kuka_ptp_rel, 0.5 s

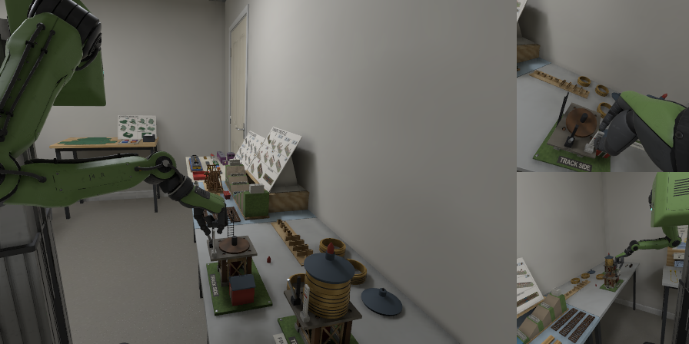R joints -32 29 126 -54 50, 344 -271 181, 15 11 -98, 92 -39 9, 6, tips 15 32 124, 15 62 126, 7 44 74, -10 40 66. Torso joints 910. Base. Camera 113 -920 524, 47 84 -26, 88 -48 3

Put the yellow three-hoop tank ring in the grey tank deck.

PTP_REL {A1 -0.64, A2 2.04, A3 4.09, A4 -3.08, A5 1.71}
GRIP(6.1)
